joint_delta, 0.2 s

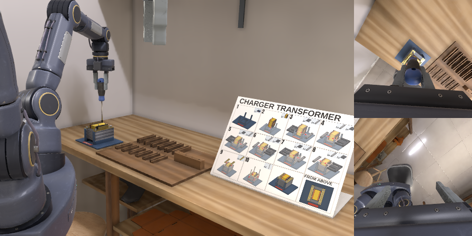R joints -92 14 -98 69 -6 111 -9, 346 -279 481, 0 0 -100, 0 -100 0, 110. L joints 45 18 -26 68 0 78 3, 248 659 240, 0 -1 -100, 95 -32 0, 31. Torso joints 526. Base. Camera 260 -889 493, 20 95 -25, 98 -20 3

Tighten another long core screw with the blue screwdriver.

R500500500499500500500500 L527498544501473500216491 B500500500
